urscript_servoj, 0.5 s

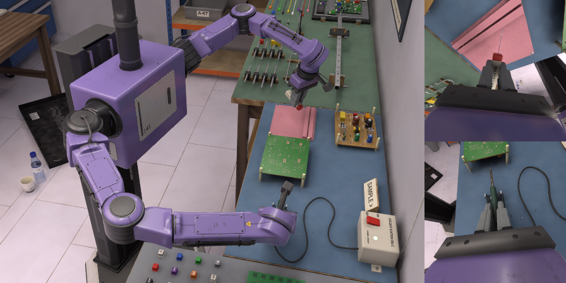R joints 77 37 98 71 105 88 -108, 564 -82 848, -21 76 -62, 96 27 0, 14. L joints 130 74 51 106 -34 -127 -133, 425 408 896, -22 11 -97, -44 -90 0, 17. Torso joints 639. Base. Camera 835 -920 1748, -39 70 -60, 87 49 -1
servoj([1.3393, 0.6488, 1.7126, 1.2349, 1.8408, 1.5397, -1.8780]) # right
rq_move(217) # right
servoj([2.2717, 1.2859, 0.8972, 1.8456, -0.5983, -2.2201, -2.3175]) # left
rq_move(210) # left
set_torso([0.639])
set_base([0.000, 0.000, 0.0000])

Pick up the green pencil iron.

servoj([1.4411, 0.7228, 1.7045, 1.4950, 1.7461, 1.3968, -1.4470]) # right
rq_move(255) # right
servoj([2.2704, 1.2380, 0.8985, 1.8793, -0.5796, -2.1834, -2.2707]) # left
rq_move(255) # left
